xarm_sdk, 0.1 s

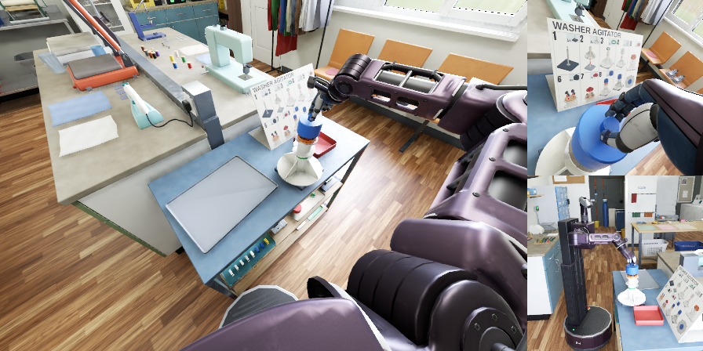R 544 -370 1089, 15 22 -97, 83 -56 0, 17, tips 13 24 104, 20 53 106, 5 54 105, -9 35 47, -18 35 43. Base. Head -22 51. Camera 121 -31 1422, 58 -23 -78, -37 -93 0
arm.set_servo_cartesian([543.7, -370.2, 1089.3, -179.9, -15.2, 56.0])
arm.set_gripper_position(174)
arm.move_thumb(12.7, 24.1, 104.2)
arm.move_index(19.8, 52.6, 105.7)
arm.move_middle(5.1, 53.8, 105.1)
arm.move_ring(-8.9, 35.5, 46.8)
arm.move_little(-18.3, 35.0, 42.6)
base.move(0.0, 0.0, 0.0)
head.move(-21.5, 51.5)

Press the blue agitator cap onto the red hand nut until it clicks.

arm.set_servo_cartesian([543.1, -370.8, 1078.4, -179.9, -15.2, 56.0])
arm.set_gripper_position(20)
arm.move_thumb(14.6, 46.5, 95.9)
arm.move_index(17.9, 40.6, 101.6)
arm.move_middle(4.8, 43.7, 101.1)
arm.move_ring(-9.1, 35.7, 46.5)
arm.move_little(-18.0, 35.0, 42.6)
base.move(0.0, -0.1, 0.0)
